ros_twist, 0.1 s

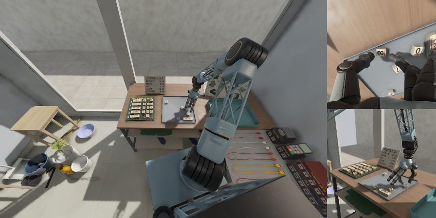R 658 -318 58, -3 2 -100, -73 68 3, 38, tips 0 -32 176, 30 125 157, 0 30 178, -30 125 157. Camera 13 181 908, 60 -18 -78, -29 -96 0

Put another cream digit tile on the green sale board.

twist: {linear: {x: 0.000, y: -0.001, z: -0.042}, angular: {x: 0.00, y: 0.00, z: -0.04}}
gripper: {position: 0.038}
thumb: {thumb_x: 0.000, thumb_y: 0.000, thumb_z: 0.000}
index: {index_x: 0.000, index_y: 0.000, index_z: 0.000}
middle: {middle_x: 0.000, middle_y: 0.000, middle_z: 0.000}
ring: {ring_x: 0.000, ring_y: 0.000, ring_z: 0.000}
